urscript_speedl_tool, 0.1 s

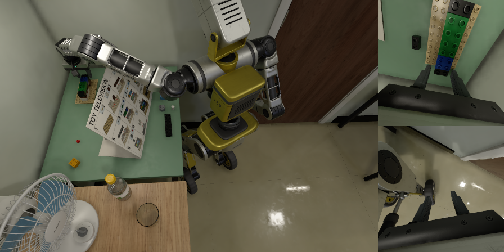R 366 1224 819, 0 100 0, 74 0 67, 48. L -513 853 801, -1 99 17, -100 0 -8, 48. Base. Camera 1677, 3 86 51, 100 -4 0

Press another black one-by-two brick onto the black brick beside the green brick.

speedl(in_tool([0.000, 0.000, 0.000, 0.00, 0.00, 0.00]), a=5) # right
rq_move(145) # right
speedl(in_tool([-0.006, -0.001, -0.047, 0.00, 0.00, 0.00]), a=5) # left
rq_move(143) # left
set_base([0.000, 0.000, 0.00])
